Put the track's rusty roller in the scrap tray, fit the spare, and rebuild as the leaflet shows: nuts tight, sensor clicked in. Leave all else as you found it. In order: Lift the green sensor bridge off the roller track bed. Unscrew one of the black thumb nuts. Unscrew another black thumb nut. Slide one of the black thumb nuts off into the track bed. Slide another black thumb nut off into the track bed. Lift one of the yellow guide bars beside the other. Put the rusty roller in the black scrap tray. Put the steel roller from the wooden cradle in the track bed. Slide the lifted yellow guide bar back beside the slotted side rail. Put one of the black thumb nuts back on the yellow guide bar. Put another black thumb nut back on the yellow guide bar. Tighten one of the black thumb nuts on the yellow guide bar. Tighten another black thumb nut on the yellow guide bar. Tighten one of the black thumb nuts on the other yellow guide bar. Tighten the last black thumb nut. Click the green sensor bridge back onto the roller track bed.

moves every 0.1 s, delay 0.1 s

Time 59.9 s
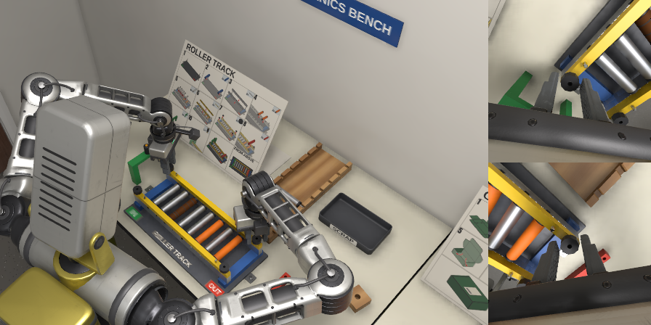C548 R507780431500600500599500515032e541721367 L444780492500600500467500406032e377700479

R500500500500551500500 L500500500500552500500
R500500500500553500500 L500500500500553500500
R500500500500554500500 L500500500500553500500
R500500500500554500500 L500500500500553500500
R500500500500554500500 L500500500500554500500e499504501
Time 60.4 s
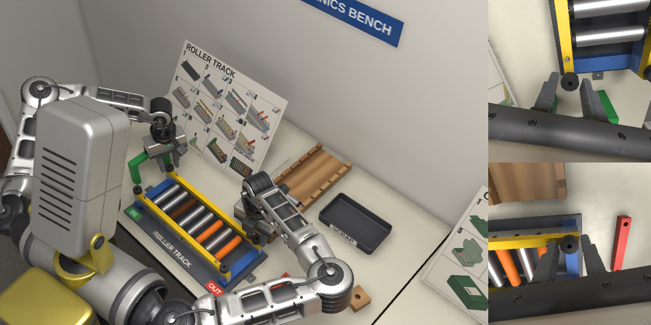C548 R507780431500600500576500435032e541720367 L445780492500600500407500464032e376704481

R500500500500553500500e500495499 L500500500500554500500
R500500500500553500500 L501500500500553500500
R500499500500553500500 L500500500500553500500
R500500500500554500500 L500501500500554500500
R500500500500554500500 L500500499500554499500
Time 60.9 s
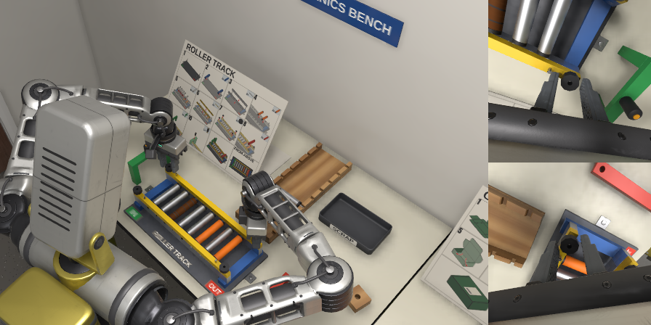C548 R507780431500600500485500401032e541719367 L445780492500600500420500560032e375707482

R500500500500553500500e500497500 L500500500500553500500e498504501
R500500500500553500500 L500500500500553500500
R500500500500554500500 L500500500500554500500
R500501500500554500500 L500500500500554500500
R500500500500553500500e499496500 L500500500500553500500e499501500
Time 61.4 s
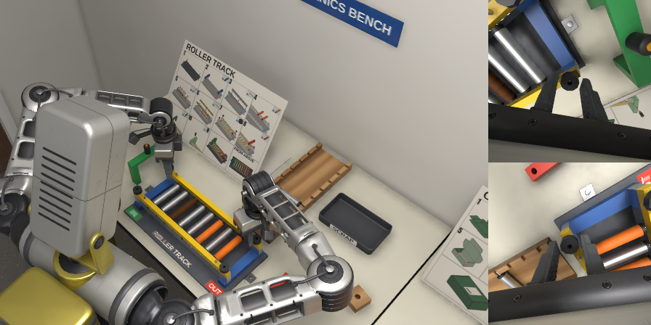C548 R507780431500600500408500460032e541718367 L445780492500600500508500600032e374710482

R500500500500553500500 L500500500500553500500
R500499500500553499500 L500500500500553500500
R500500500500554499500 L500500500500553500500
R500500500500554500500 L500500500500554500500
R500500500500553500500e500496500 L500500500500554500500e499502500
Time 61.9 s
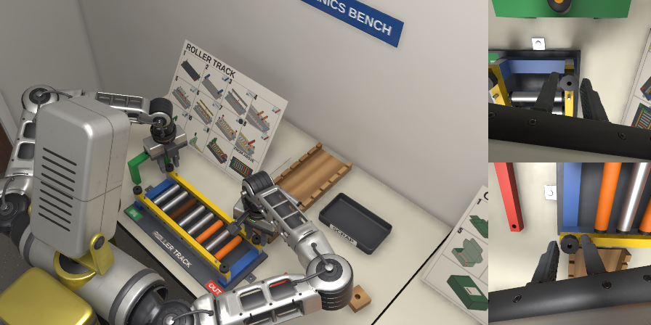C548 R507780431500600500418500557032e540717367 L445780492500600500589500546032e374713483

R500500500500553500500 L500500500500553500500
R500500500500554500500 L500500500500553500500
R500500500500554500500 L500501500500553500500
R500500500500553500500e499495500 L500500500500554500500e500503501
R500500500500553500500 L500500500500554501500
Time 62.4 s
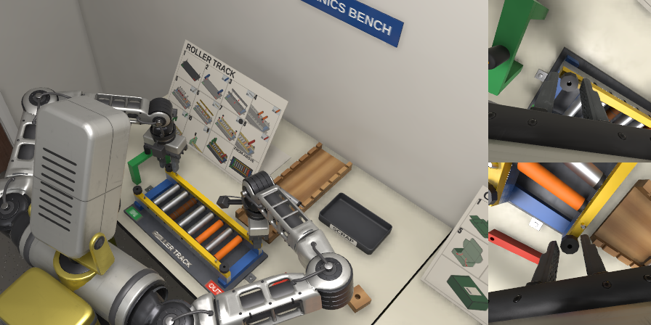C548 R507780431500600500504500600032e540716367 L445780492501600500586500450032e373715483

R500500500500550500500 L500500500500550500500
R500500500500531500500 L500500500500531500500
R500500500500511500500
hold
L500500500500500500500
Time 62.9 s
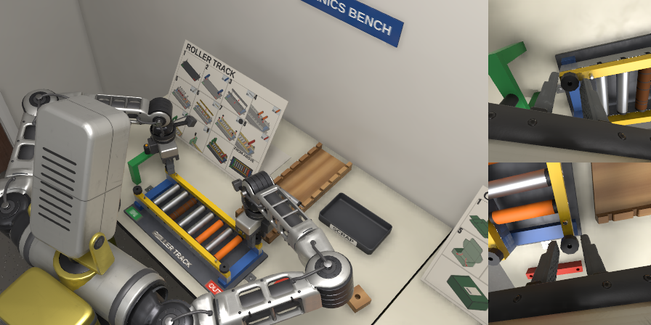C548 R507780431500600500566500575032e540715367 L444780492500600500535500406032e373716483

R500500500500500500482 L500500500500500500482
hold
hold
hold
R500500500500496500500 L500500500500496500500
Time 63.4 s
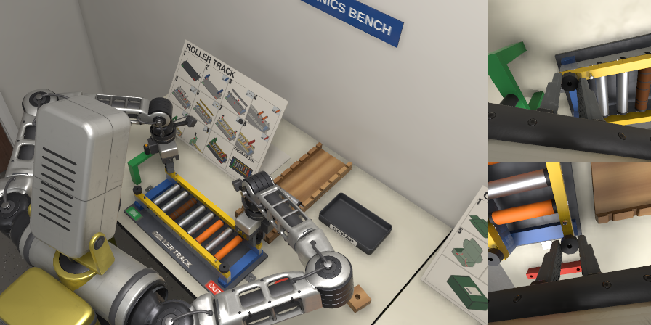C548 R507780431500600500566500575024e540715367 L445780492500600500535500406023e373716483

R500500500500477500500 L500500500500477500500e500494499
R500500500500457500500 L500500500500457500500
R500499500500448500500 L500500500500448500500
R500499500500447500500e500500500 L500500500500447500500
R500499500500447500500 L500500500500446500500
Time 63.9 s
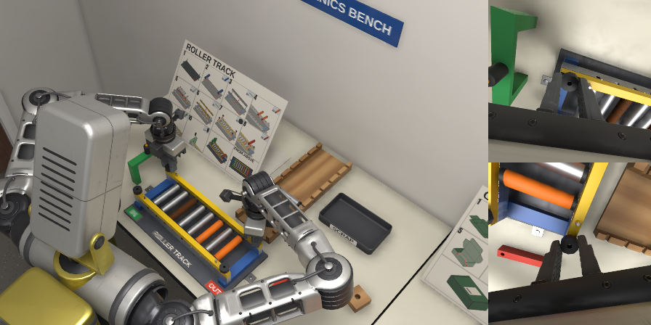C548 R507780431500600500509500600024e540716367 L444780492500600500584500446023e373714483

R500499500500447500500 L500500500500446500500
R500499500500446500500 L500500500500446500500e501495499
R500499500500446500500 L500500500500446500500
R500499500500447500500e500500500 L501500500500446500500
R500499500500447500500 L501500500500446500500
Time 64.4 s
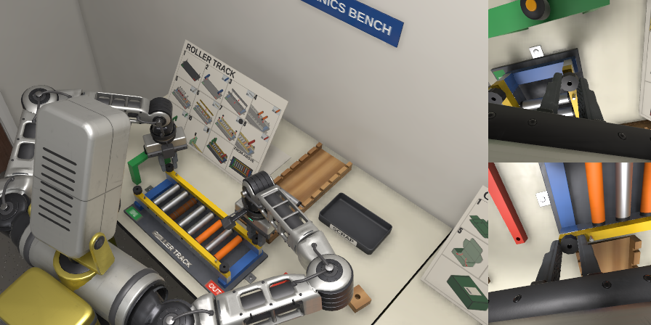C548 R507780431500600500415500553024e540717367 L444780492500600500586500552023e374712483

R500499500500446500500 L501500500500446500500
R500499500500446500500 L501500500500446500500e502495499
R500499500500446500500 L501500500500446500500
R500499500500447500500e500500500 L501500500500446500500
R500499500500447500500 L501500500500446500500
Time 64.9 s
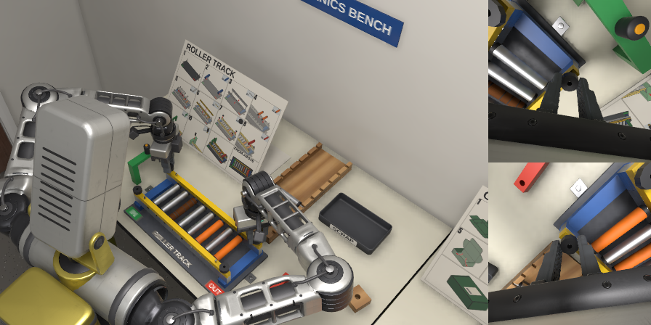C548 R507780431500600500410500456024e541718367 L444780492500600500501500600023e374710482

R500499500500446500500 L501500500500446500500e502493498
R500499500500446500500 L501500500500446500500
R500499500500447500500e500500500 L501500500500446500500
R500499500500447500500 L501500500500446500500
R500499500500446500500 L501500500500446500500
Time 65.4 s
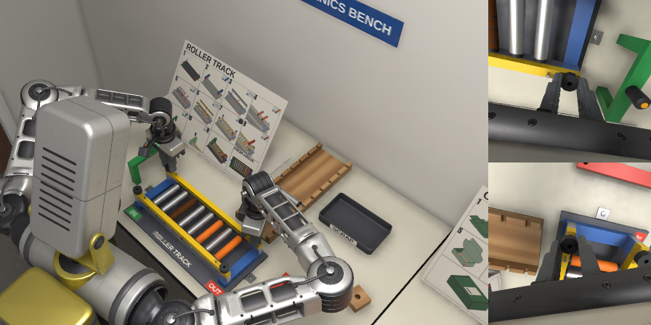C548 R507780431500600500489500401024e541719367 L444780491500600500415500553023e375707482

R500499500500446500500 L501500500500446500500
R500499500500446500500e500499500 L501500500500446500500e503491497
R500499500500446500500 L501500501500446500500
R500499500500447500500 L500500501500446500500
R500499500500447500500 L500500500500446500500
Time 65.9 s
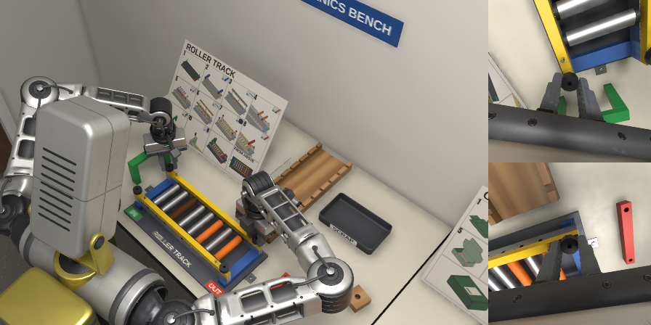C548 R507780431500600500572500431024e541720367 L444780491500600500406500465023e376704481

R500499500500446500500 L500500500500446500500
R500499500500446500500e500500500 L500500500500446500500
R500499500500450500500 L500500500500450500500
R500499500500469500500 L500500500500469500500
R500499500500489500500 L500500500500488500500
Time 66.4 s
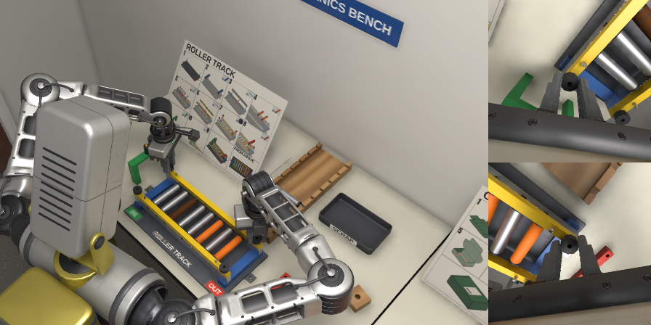C548 R507780431500600500598500521024e541721367 L445780491500600500477500403023e377700479

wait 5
R500498500
hold
hold
R500498500500500500515 L500500500500500500515
R500498500500500500508 L500500500500500500509
hold
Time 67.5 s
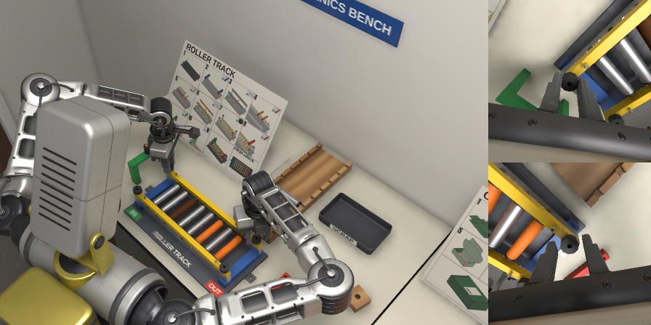C548 R507779431500600500597500522039e541721367 L445780492500600500479500402032e377700479

hold
hold
hold
R499501500500512500500 L500500500500513500500
R500500500500534500500e500497500 L500500500500534500500e500502501
R500500500500548500500 L500500500500548500500
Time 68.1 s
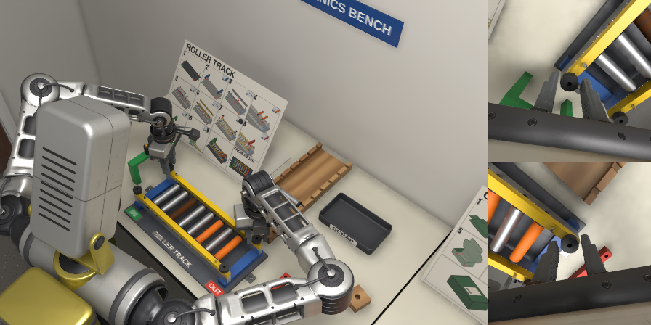C548 R507780431500600500600500499032e541720367 L445780491500600500456500410032e377701480

R500500500500553500500 L500500500500553500500
R500501499500554500500 L500500501500553500500
R500500500500553500500e500496499 L500500501500553500500
R500500500500553500500 L500500500500554500500
R500500500500554500500 L500500500500554500500
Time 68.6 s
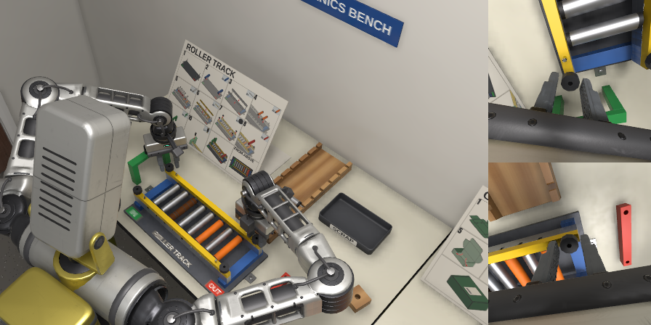C548 R507780431500600500561500421032e541720367 L445780492500600500402500478032e376704481

R500500500500554500500 L500500500500553500500e499503501
R500500500500553500500 L500500500500553500500
R500499500500553500500 L500499500500554500500
R500500500500554500500e500496499 L500500500500553500500
R500500500500554500500 L500500500500553500500
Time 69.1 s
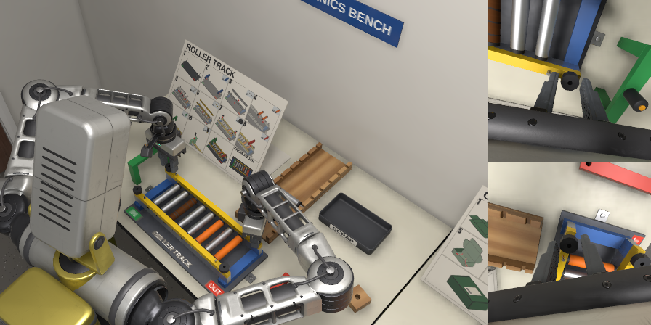C548 R507780431500600500465500406032e541719367 L445780492500600500430500571032e375707482

R500500500500553500500 L500500500500554499500
R500500500500553500500 L500500500500554499500e499504501
R500500500500553500500 L500500500500553500500
R500500500500553500500e499496501 L500500500500553500500
R500500500500554500500 L500500500500553500500
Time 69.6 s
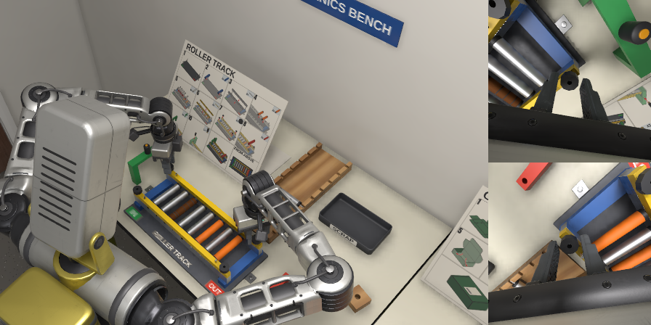C548 R507780431500600500401500489032e541717367 L445780492500600500532500595032e374711482

R500500500500554499500 L500500500500553500500
R500500500500553499500 L500500500500554500500e499501500
R500500500500553500500 L500500500500554500500
R500500500500554500500e500496499 L500500500500553500500
R500500500500554500500 L500500500500553500500
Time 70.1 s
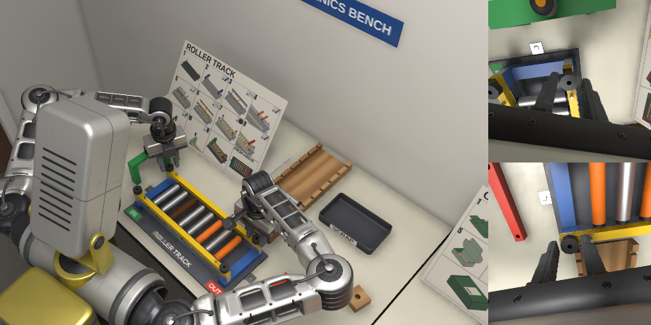C548 R507780431500600500438500579032e540716367 L445780492500600500597500523032e374713483

R500500500500553500500 L500500500500554500500
R500500500500553500500e499497501 L500501500500554500500
R500500500500554500500 L500500500500553500500
R500499500500554500500 L500500500500553500500
R500500500500553500500e499495500 L500500500500553500500e500500500
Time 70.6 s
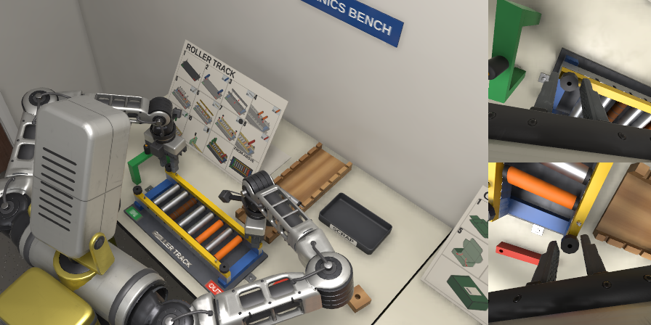C548 R507780431500600500534500594032e540715367 L445780492500600500571500430032e373716483

R500500500500541500500 L500500500500541500500
R500500500500520500500 L500500500500520500500
L500500500
hold
R500500500500500500482 L500500500500500500482
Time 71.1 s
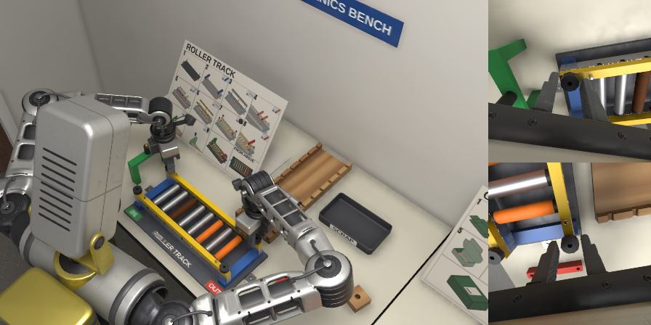C548 R507780431500600500566500575032e540714367 L444780492500600500540500408032e373715483

hold
hold
L500500500
R500500500500496500500 L500500500501496500500
R500500500500477500500 L500500500501478500500
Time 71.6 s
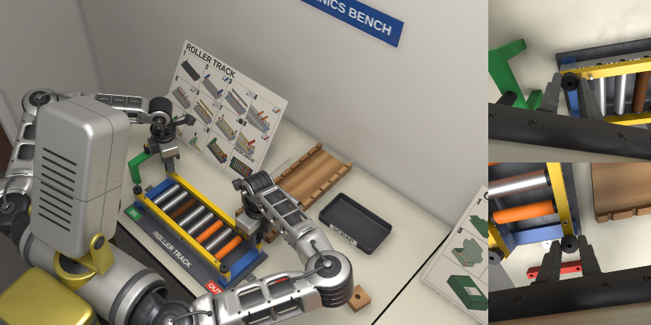C548 R507780431500600500566500575025e540714367 L445780492500600500541500409024e373715483

R500500500500457500500 L500500500500458500500
R500500500500448500500 L500500500500448500500
R500500500500447500500 L500500500500447500500e500494499
R499500499500447500500 L500500500500447500500
R499500499500447500500e500500500 L500500500500446500500
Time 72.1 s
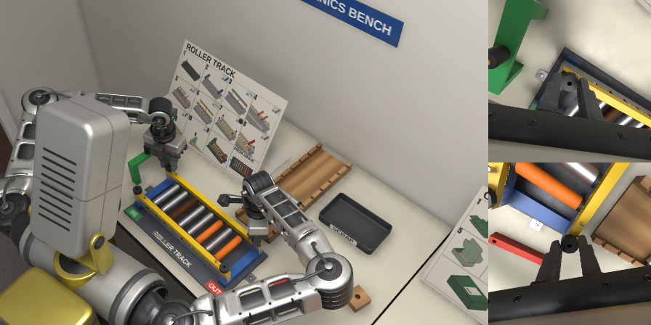C548 R507780431500600500479500598025e540716367 L444780492500600500597500477024e373714483

R499500499500446500500 L500500500500446500500
R499500499500446500500 L500500500500447500500
R500500499500446500500 L501500500500447500500
R500500499500446500500 L501500500500446500500e502494499
R500500499500447500500 L501500500500446500500
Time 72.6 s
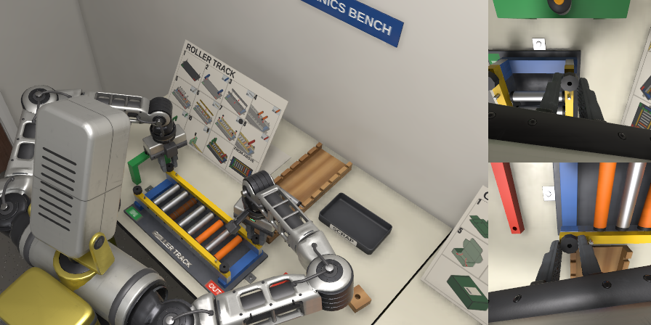C548 R507780431500600500406500534025e541717367 L444780492500600500571500571024e374712483

R500500499500447500500e499498501 L501500500500447500500
R500500499500446500500 L501500500500447500500
R500500499500446500500 L501500500500446500500e503495499
R500499499500447500500 L501500500500446500500
R500499499500447499500 L501500500500447500500
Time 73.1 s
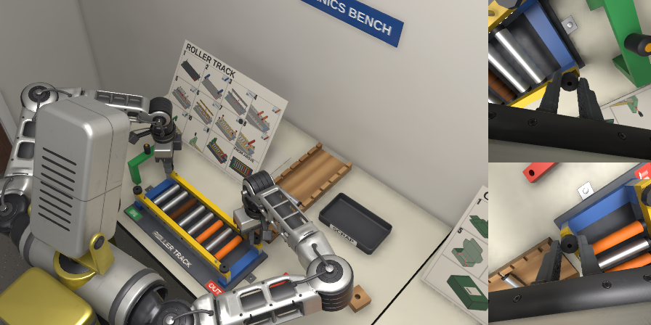C548 R507780431500600500421500439025e541718367 L444780491500600500478500598024e374709482

R500499499500446499500 L501500500500447500500e502493498
R500499499500446500500 L501500500500446500500
R500499499500446500500 L501500500500446500500
R500499499500447500500e500499500 L501500500500447500500
R500499499500447500500 L501500500501447500500
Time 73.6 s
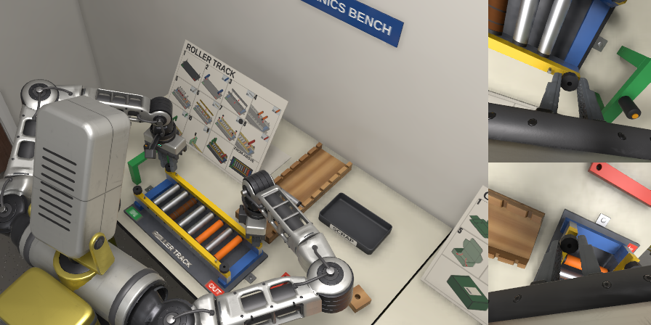C548 R507780431500600500510500400025e541719367 L444780491500600499406500534024e375706481

R500499499500446500500 L501500501501446500500
R500499500500446500500 L501499501500446500500
R500499500500446500500 L500499500500447500500e503491497
R500499500500446500500 L500499500501447500500
R500499499500447500500e500498499 L500499500501447500500
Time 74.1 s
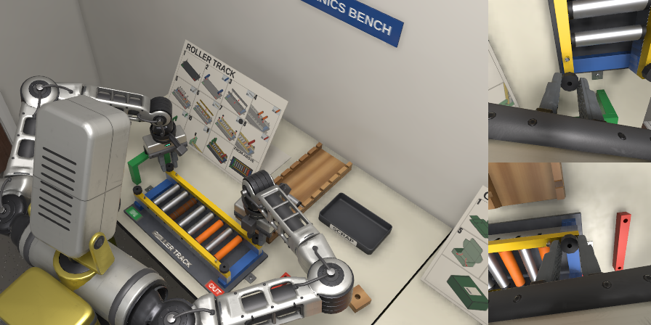C548 R507779431500600500590500456025e541720367 L444779491500600500421500438024e376702480

R500499499500447500500 L500499500500446500500
R500499500500450500500 L500499500500450500500
R500499500500469500500 L500499500500469500500
R500499500500489500500 L500499500500489500500
hold
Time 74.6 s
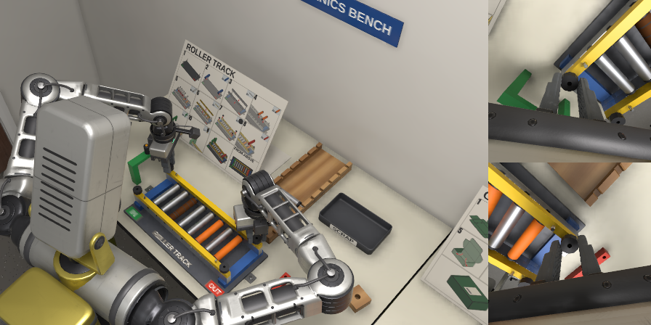C548 R507779431500600500598500522025e541721367 L445779491500600500478500402024e377700479

hold
R500499500500500500515 L500499500500500500514
R500499500500500500507 L500499500500500500508
hold
hold
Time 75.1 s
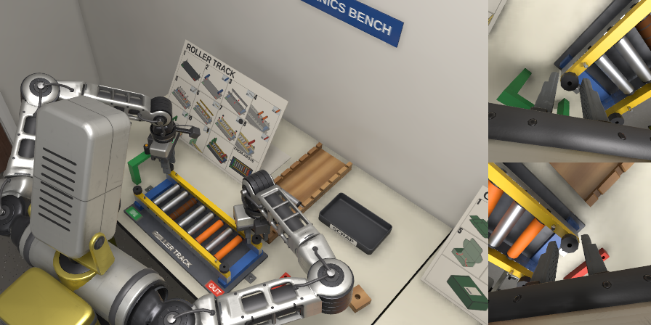C548 R507779431500600500598500522032e541720367 L445779492500600500478500402032e377700479

R500501500500504500500 L500501500500504500500
R500501500500522500500 L500501500500523500500
R499500499500542500500 L500501500500542500500e498504502
R500500500500552500500 L500500500500551500500
R500500500500554500500e500495499 L500500500500553500500
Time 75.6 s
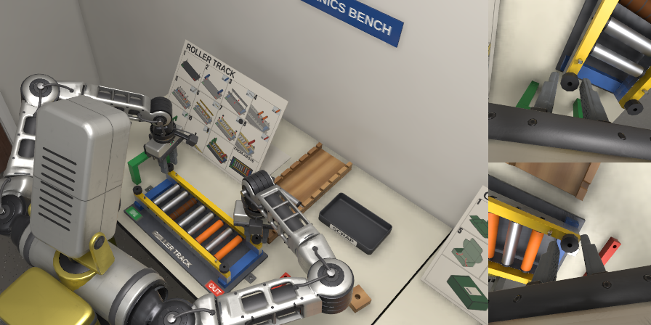C548 R507779431500600500595500470032e541720367 L445779492500600500432500427032e377702480

R500500500500554500500 L499501500500554500500
R500500500500553500500 L500500501500554500500
R500500500500553500500 L500500500500553500500
R500500500500553500500 L500500500500553500500e499504501
R500500500500553500500 L500500500500554500500
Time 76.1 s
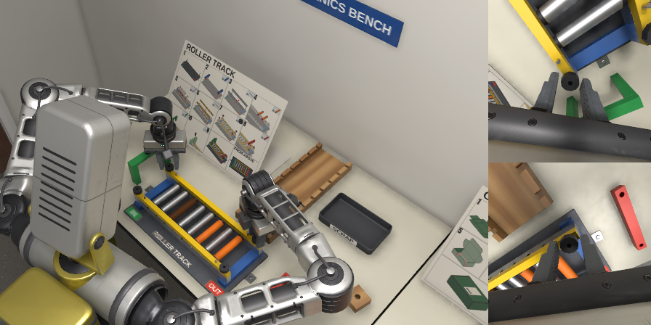C548 R507779431500600500525500403032e541719367 L445779492500600500402500519032e375706481

R500500500500554500500e500496499 L500500500500554500500
R500500500500554500500 L500500500500553500500
R500500500500553500500 L500500500500553500500
R500501500500553500500 L500500500500553500500
R500500500500554500500e500496500 L500500500500554500500e499504501
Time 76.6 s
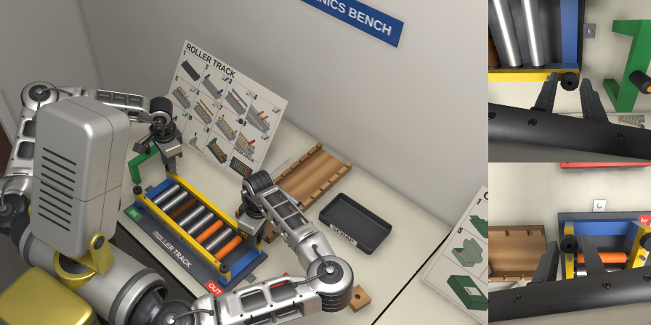C548 R507779431500600500439500421032e541718367 L445779492500600500455500589032e375709482

R500500500500554500500 L500501500500554500500
R500500500500553499500 L500500500500553500500
R500500500500553499500 L500500500500553500500e498502500
R500500500500553500500 L500500500500554500500
R500500500500554500500e500496499 L500500500500554500500
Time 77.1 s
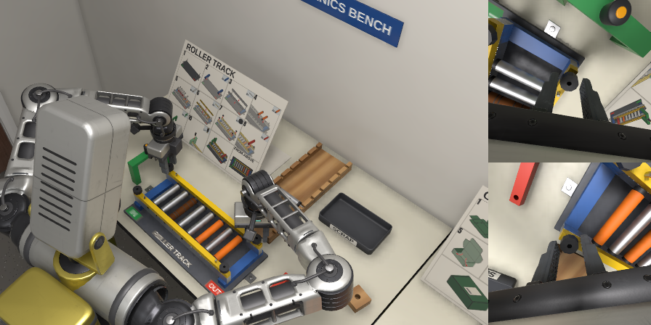C548 R507779431500600500402500519032e540717367 L445779492500600500560500580032e374711482

R500500500500554500500 L500500500499553500500
R500500500500553500500 L500500500499553500500
R500500500500553500500 L500500500500553500500
R500500500500554500500e499496500 L500501500500553500500e500503501
R500500500500554500500 L500500500500554500500
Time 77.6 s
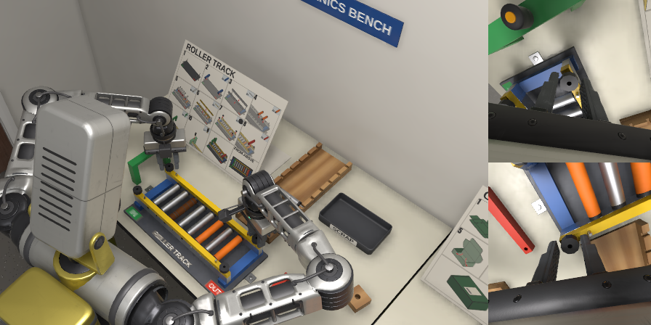C548 R507780431500600500464500593032e540716367 L445780492500600500600500492032e374714483

R500500500500553500500 L500500500500554500500
R500500500500553500500 L500500500500553500500e500501500
R500500500500553500500 L500501500500553500500
R500500500500550500500e499494500 L501500500500550500500
R500500500500531500500 L500500500500531500500
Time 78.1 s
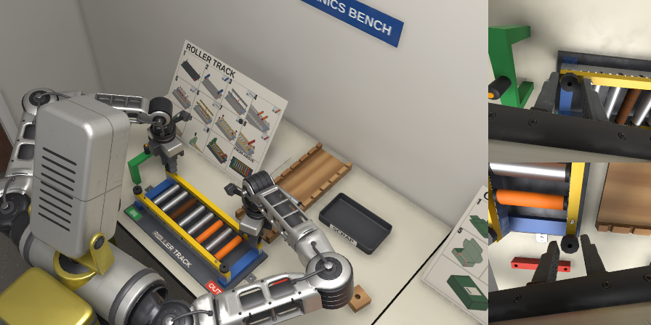C548 R507780431500600500551500586032e540715367 L444780492500600500556500417032e373715483

R500500500500511500500 L500499500500511500500
hold
hold
R500500500500500500482 L500500500500500500482
hold
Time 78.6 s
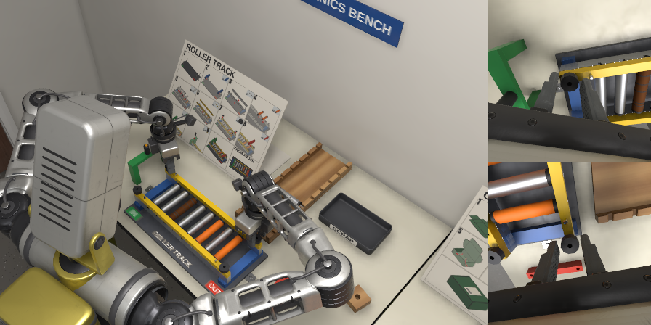C548 R507780431500600500566500575025e540714367 L445780492500600500539500408025e373716483

hold
hold
R500500500500496500500 L500500500500496500500
R500500500500477500500 L500500500500477500500
R500500500500457500500 L500500500500457500500
R500500500500449500500 L500500500500449500500e500495499
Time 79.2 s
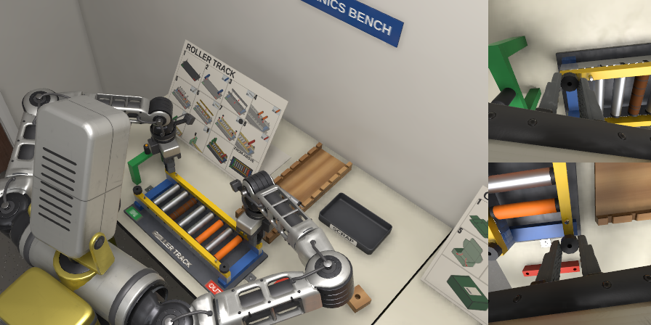C548 R507780431500600500554500584025e540714367 L445780492500600500552500415025e373715483

R500500499500447500500 L500500500500447500500
R499500499500446500500 L500500500500446500500
R499500499500446499500e500501501 L500500500500446500500
R499500499500447500500 L500500500500447500500
R499500499499447500500 L500500500500447500500
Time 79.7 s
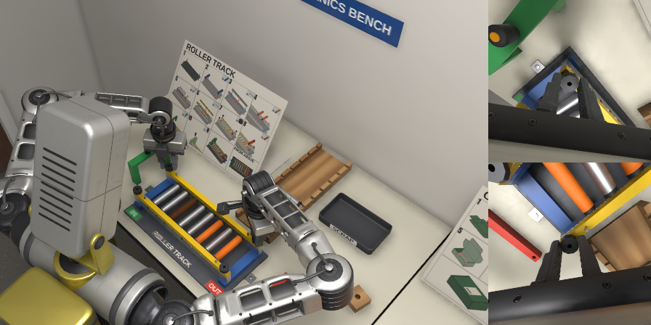C548 R507780431500600500460500591025e540716367 L444780492500600500600500497025e373714483

R500500499499446500500 L501500500500446500500e502495499
R500500499500446500500e500499499 L501500500500446500500
R500500499500446500500 L501500500500447500500
R500500499499446500500 L501500500500447500500
R500500499500447500500 L501500500500446500500
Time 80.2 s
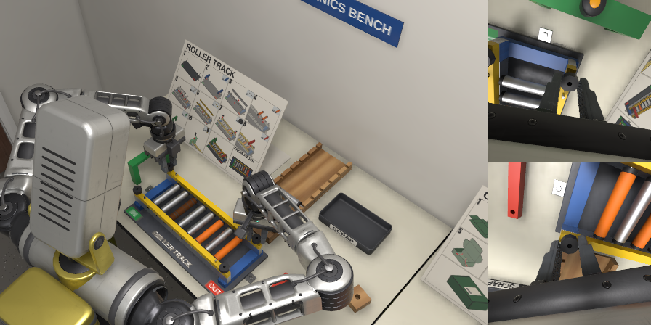C548 R507780431500600500400500504025e541717367 L444779492500600500547500588025e374711482

R500500499500447500500 L501500500500446500500e503495499
R500500499500446499500 L501500500500446500500
R500500499500446499500 L501500500500447500500
R500500499500446499500e500499501 L501500500500447500500e503493498
R500500499500446499500 L501500500500446500500
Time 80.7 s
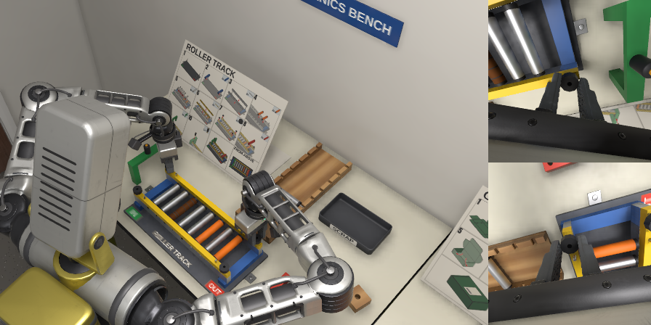C548 R507780431500600500443500418025e541718367 L444779491500600500451500587025e375708482

R500500499500447500500 L501500500500446500500
R500500499500447500500 L501500501500447500500
R500500499500446500500 L501500501500447500500e503493498
R500500499500446500500 L501500501500446500500
R500500499500446500500e500500500 L501500501500446500500
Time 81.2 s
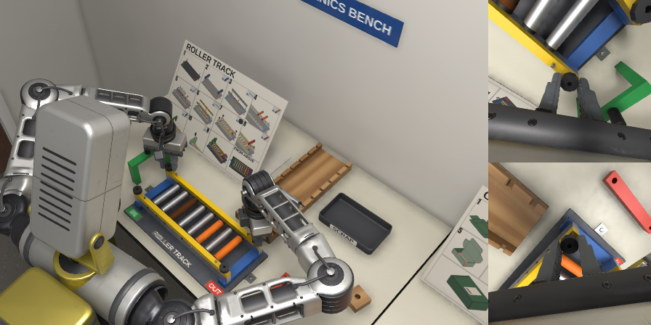C548 R507779431500600500530500405025e541720367 L444779491500600500401500515025e375706481

R500499500500446500500 L500500501500446500500
R500499500500447500500 L500500501500446500500
R500499500500447500500 L500500501500447500500
R500499499500446500500e500499500 L500500500500447500500e504491496
R500499500500450500500 L500500500500450500500
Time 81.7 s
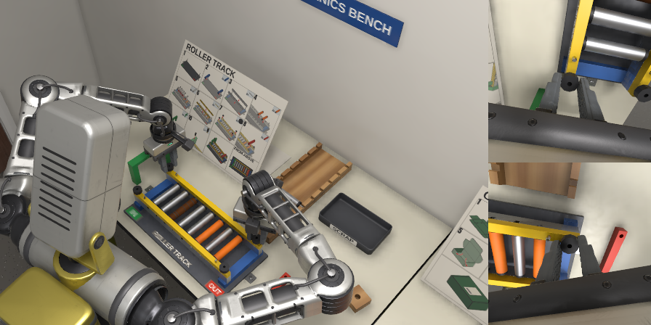C548 R507779431500600500599500484025e541720367 L445779491500600500443500418025e377701480

R500499500500469500500 L500500500500469500500
R500499500500489500500 L500500500500489500500
hold
hold
R500500500500500500514 L500500500500500500514
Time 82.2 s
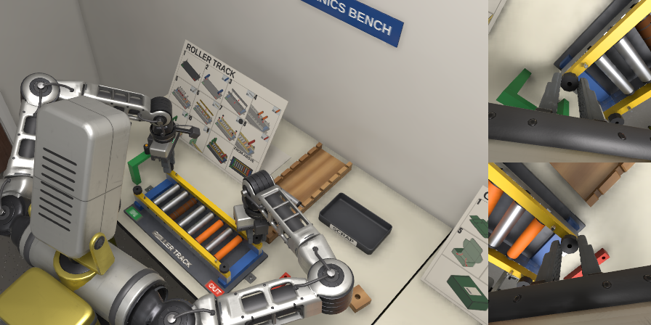C548 R507779431500600500598500522025e541721367 L445779491500600500478500402025e377700479

R500500500500500500508 L500500500500500500507
R500500500500504500500 L500500500500504500500
R500500500500522500500 L500500500500523500500
R500500500500542500500 L500500500500544500500
R499500500500552500500e500495499 L500500500500554500500
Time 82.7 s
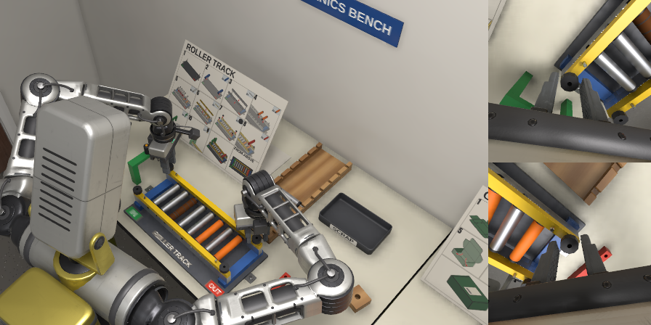C548 R507779431500600500600500500033e541721367 L445779491500600500456500410032e377702480

R500500500500554500500 L500500501500555500500
R500500500500553500500 L500500500500555500500
R500500500500553500500 L500500500500556500500e498505502
R500500500500554500500 L500501500500556500500
R500500500500554500500 L500500500500555500500
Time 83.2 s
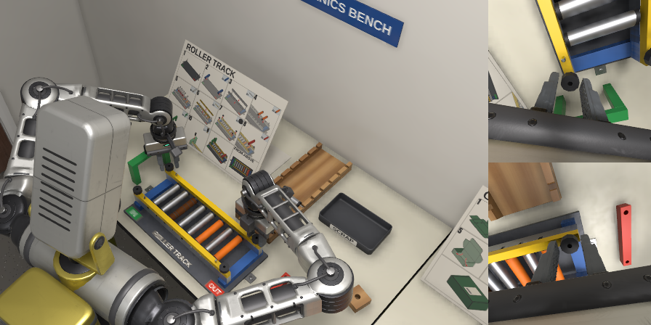C548 R507779431500600500561500421033e541719367 L445779492500600499401500483032e376705481

R500500500500553500500 L500501500500555500500
R500500500500553500500e500496500 L500500500500555499500e498504501
R500500500500554500500 L499500500500556500500
R500500500500554500500 L500500500500556500500
R500500500500553500500 L500501500500555500500
